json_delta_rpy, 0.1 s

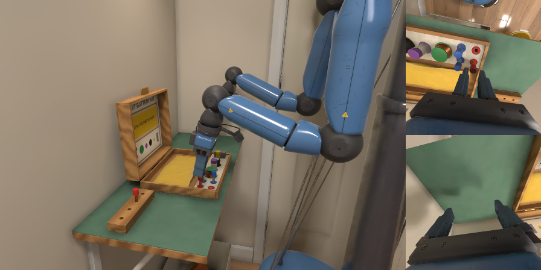R 499 -244 112, 34 3 -94, -9 100 0, 94. L 418 187 81, 20 2 -98, -9 100 0, 23. Base. Camera 174 861 430, 31 -90 -31, -94 -33 1

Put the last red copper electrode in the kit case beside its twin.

{"left": {"position": {"x": 14.5, "y": 14.6, "z": 3.8}, "grip": 0.34}}
